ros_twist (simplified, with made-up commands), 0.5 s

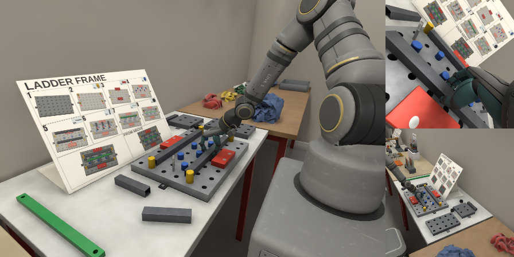R 422 -197 21, 1 -1 -100, 100 1 1, 19, tips 12 23 104, 20 55 105, 5 55 105. Base. Camera 141 433 388, 46 -81 -37, -86 -50 3

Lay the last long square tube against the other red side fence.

twist: {linear: {x: 0.000, y: 0.000, z: 0.000}, angular: {x: 0.00, y: 0.00, z: 0.00}}
gripper: {position: 0.031}
thumb: {thumb_x: -0.001, thumb_y: -0.039, thumb_z: 0.009}
index: {index_x: 0.002, index_y: 0.028, index_z: 0.005}
middle: {middle_x: 0.000, middle_y: 0.027, middle_z: 0.006}
cmd_vel: {linear: {x: 0.000, y: 0.000}, angular: {z: 0.000}}
